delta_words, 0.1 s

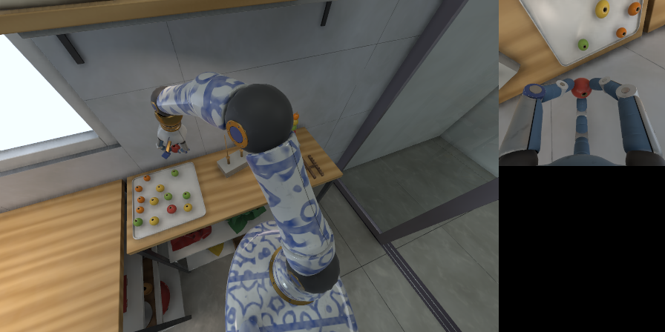R -282 523 464, -27 94 21, -81 -34 47, 27, tips 0 -22 146, 19 11 146, -19 11 146. Base. Camera 697, 0 81 58, 100 0 0

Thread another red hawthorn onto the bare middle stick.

R right 44 up 28 away 17 tipnear 1 ccw 3 tipright 1 close 15t500507497i491495495m510494496 B500500500
